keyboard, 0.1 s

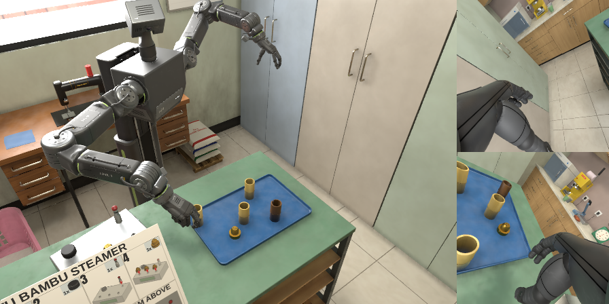R -146 799 668, 0 100 0, 96 0 -29, 47, tips 13 9 104, 19 69 105, 5 68 105, -8 34 55, -18 33 50. L 171 634 1458, 0 100 0, -89 0 45, 81, tips 13 10 103, 18 -89 104, 3 -90 105, -11 -90 102, -24 -88 86. Base. Camera 929, -1 62 79, 100 2 0

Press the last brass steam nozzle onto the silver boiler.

R> d21 f3 w6 x1
